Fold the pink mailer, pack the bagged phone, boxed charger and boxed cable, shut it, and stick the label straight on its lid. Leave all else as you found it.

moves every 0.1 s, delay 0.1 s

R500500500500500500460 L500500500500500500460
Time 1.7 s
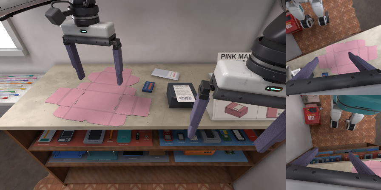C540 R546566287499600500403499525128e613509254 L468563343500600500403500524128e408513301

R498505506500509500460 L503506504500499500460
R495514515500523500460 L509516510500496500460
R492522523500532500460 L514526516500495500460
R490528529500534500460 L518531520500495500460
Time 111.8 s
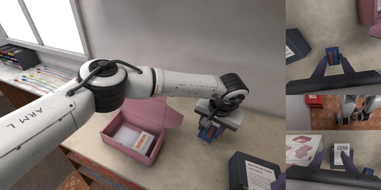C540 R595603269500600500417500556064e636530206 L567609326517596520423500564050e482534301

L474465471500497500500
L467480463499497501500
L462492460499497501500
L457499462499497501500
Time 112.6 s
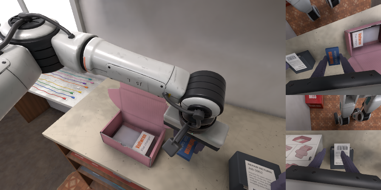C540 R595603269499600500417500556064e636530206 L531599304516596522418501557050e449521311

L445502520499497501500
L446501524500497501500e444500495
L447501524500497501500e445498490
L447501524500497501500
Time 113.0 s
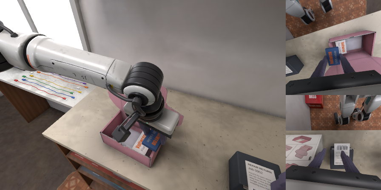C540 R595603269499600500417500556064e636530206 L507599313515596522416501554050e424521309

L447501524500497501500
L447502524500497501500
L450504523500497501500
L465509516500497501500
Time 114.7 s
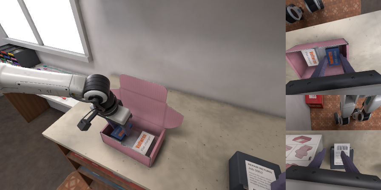C540 R595602269500600500417500556064e636530206 L481620332512597522412500548050e403533302

L500508500500500500510
L500504500
hold
hold
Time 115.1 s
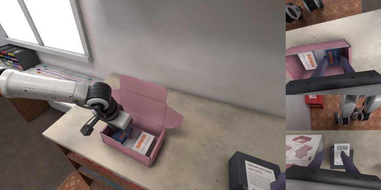C540 R595603269500600500417500556064e636530206 L482624332512597522412500548059e403535302

hold
hold
R490498512499512501508 L500488500
R479496524498523502500 L500474500
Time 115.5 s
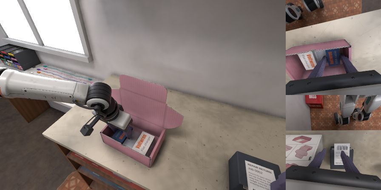C540 R593602271499600499421500562064e636529210 L481622332512597522412500548060e403534302

R470494534497527503500 L500465501
R466493540498528503500 L499461499
R464492542498527503500 L496463492
R463492543499527504500e478486547 L493469486500500500512
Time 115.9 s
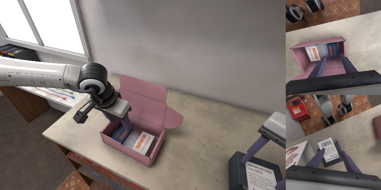C540 R579599287494600496453501588072e630523233 L481606330512597523412500548060e400528300

R463492544500527504500e477487541 L494469490
R464492543500527504500e476490537 L498465497500499500500
R464492544501528504500 L497458503498494501500
R464493545501528504500 L493454507496488502500e506476498
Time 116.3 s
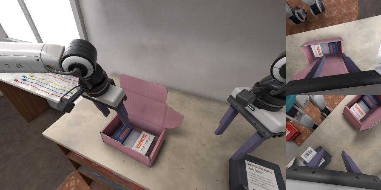C540 R563596307487599498493501600072e619518251 L479589328511597523410500544072e398521297

R464492544501527504500 L483462517493477502500
R466492543502527504500 L472474528490467502500
R474494534503526504500 L467487536488463501500
R483497523503523503500 L468496540489463500500
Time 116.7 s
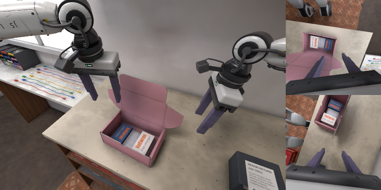C540 R549593324483598505534501594072e607516263 L468577339501599511400501501072e401516297

R492498513502515502500 L475500542489463499500
R497499506501507501500 L483501545490463498500
L494503545491466497500
L503503543493469496500
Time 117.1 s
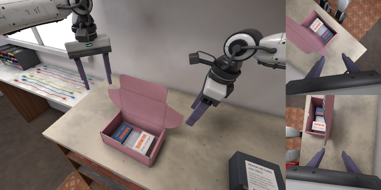C540 R547592328482598509547500588072e605516264 L461577358503600494414500448072e412517304

R501500500 L508512538494468494500
L510528531495465493500
L507535522496471494500
L503530511499485497500
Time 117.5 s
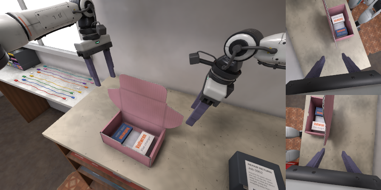C540 R547592328482598510547500588072e605516264 L464586372517598489448499415072e424525310

L501520503501495499500
L500510500501498500500e495502499
L500504500e499497500
L500501501
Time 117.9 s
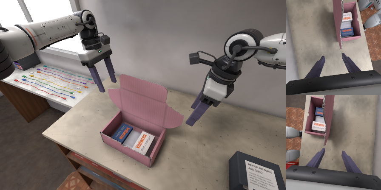C540 R547592328482598510547500588072e606516264 L464592372518598490453500412072e423527310

hold
hold
R494500503500501500500 L508500496
R489500506 L515500493
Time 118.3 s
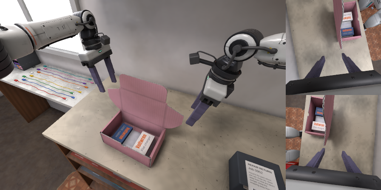C540 R546592329482598510548500588072e605516265 L466592372518598490453500412072e423526310

R489500505 L514500494
R492500503 L508500496
R492499500 L505500493
R490498497 L504499490499500498500
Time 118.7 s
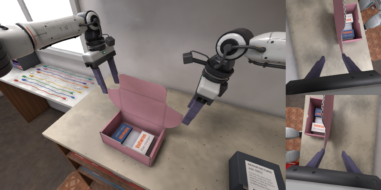C540 R543593329484598508547500588072e602516266 L468592370516598491452500412072e422526309

R487498494 L503499486
R484498492502501503500 L503499483
R481499491503501505500e503495496 L504500480498500496500
R481500490503502505500e504496496 L504502479497499495500
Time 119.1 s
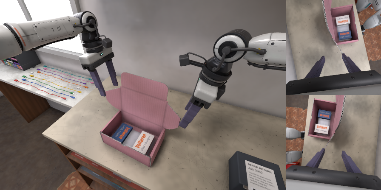C540 R538592325481598510546500589072e603514266 L467592363518598490451500413072e415525307

R480500491503502506500e504500497 L505501479497499494500
R477500494503501507500e503501498 L509501478496499493500
R476500498503500507500 L512501479496499493500
R476501502503500507500 L515501482496500493500
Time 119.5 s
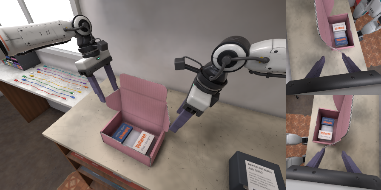C540 R529592322473595515547500588072e603514265 L470592354527595486452500412073e407526304

R478501506503500507500 L518501485496500493500
R480501510503500506500 L520501489496500494500
R482500514503501506500 L521501493497500495500
R486500515503501505500 L520501496498500495500
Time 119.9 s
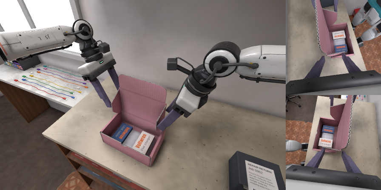C540 R520593326465592519548500588072e601517268 L479593349535592481452500412072e407529304

R492501509 L512500499
L504500500499499499500
R500500501 L501500500
R500500501500500500460 L501500500500500500460
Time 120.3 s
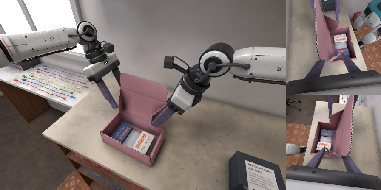C540 R518593329463591520548500588072e600518269 L482593349537591480452500412072e408529305

R500500501500500500460 L501500500500500500460
R500500500500500500460 L500500500500500500460
hold
R501500500500500500460
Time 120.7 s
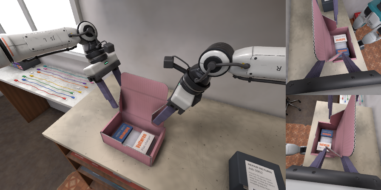C540 R518593329463591520548500588037e600519269 L482593349537591480452500412056e409529305

R500500500500500500463 L500500500500500500460
L500500500500500500465
hold
hold
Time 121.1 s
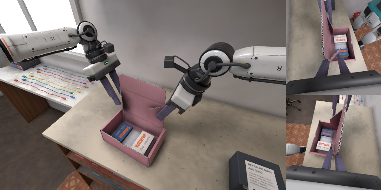C540 R518593329463591520548500588005e600519269 L482593349537591480452500412012e408529305

hold
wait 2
R500500500500501500517 L500500500500499500517
hold
hold
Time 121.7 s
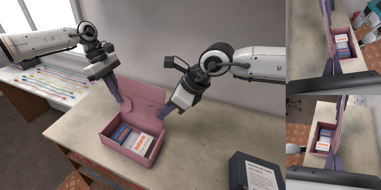C540 R518593329463591520547500588005e600519269 L482593349537591480451500413005e409529305

hold
hold
R500500501
R505500498 L496501503
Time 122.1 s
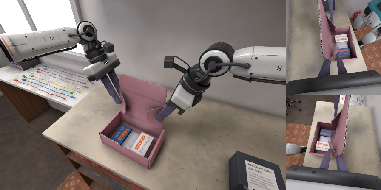C540 R518593329463591520548500588022e600519269 L482592349537591480452500412022e408529305

R514500494 L487501507
R522499489 L478499511
R526497486 L473496514
R521496488 L478487511500500500540
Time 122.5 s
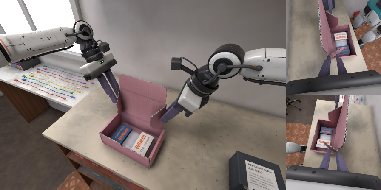C540 R525592325463591520548500588022e608518263 L475592352537591480452500412022e407530304

R510498494 L490473505500500500540
L501459501501500501540e504479499
L509449499504499504540
L519448497507499507522
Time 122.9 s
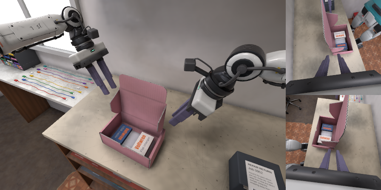C540 R529591323463591520548500588022e610518261 L472579354536591481452501412056e408522303

L531454494509499509500
L540462493510499510500
L546467492511499510500
L549471491511499510500e541469500
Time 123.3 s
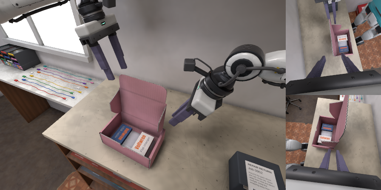C540 R529591323463591520548500588022e610518261 L486559352524597495453507412067e420509304

L550475491511499510500
L539488493509499508500
L520506497507500506500
L505515500504500503500
